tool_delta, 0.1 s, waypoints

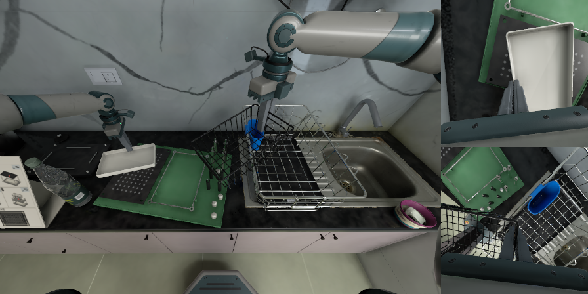R 139 333 415, 0 100 0, 82 0 58, 5. L -452 575 545, 1 100 0, 26 0 -97, 2. Base. Head 0 46. Camera 1529, 0 72 69, 100 0 0

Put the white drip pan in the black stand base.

R498503500501500501495 L503501498500500499498 B497528491 E499500
